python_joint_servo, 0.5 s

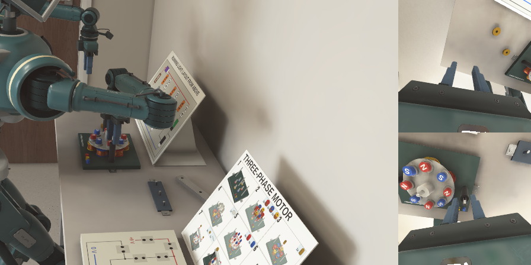R joints 87 41 -93 129 85 -87 86, 325 -117 103, 0 0 -100, 5 -100 0, 28. L joints 114 65 -112 104 99 -88 24, 439 340 177, 0 0 -100, -21 -98 0, 37. Torso joints 344. Base. Camera -470 -1583 896, 56 72 -41, 82 -56 13
right.servo_j([1.520, 0.715, -1.626, 2.256, 1.484, -1.522, 1.494])
right.gripper.move(0.028)
left.servo_j([1.989, 1.142, -1.947, 1.816, 1.736, -1.538, 0.427])
left.gripper.move(0.037)
torso.move(0.344)
base.move(0.000, 0.000, 0.000)

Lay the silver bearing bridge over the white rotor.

right.servo_j([1.602, 0.811, -1.530, 2.225, 1.630, -1.608, 1.066])
